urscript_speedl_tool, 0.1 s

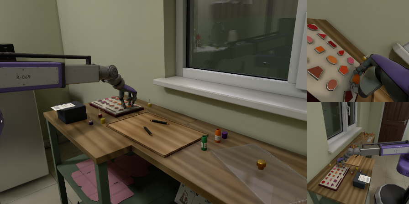R -150 390 1232, 0 100 3, 72 -2 69, 26, tips 15 25 123, 24 64 123, 6 69 123, -8 31 75, -17 32 67. Base. Camera 429, -1 29 96, 100 3 0

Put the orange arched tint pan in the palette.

speedl(in_tool([-0.005, 0.004, 0.010, 0.00, 0.00, 0.00]), a=5)
rq_move(177)
set_thumb([0.000, 0.000, 0.000])
set_index([0.001, 0.011, 0.000])
set_middle([0.000, 0.011, 0.001])
set_ring([0.000, 0.000, -0.018])
set_little([0.000, 0.000, 0.000])
set_base([0.000, 0.000, 0.00])
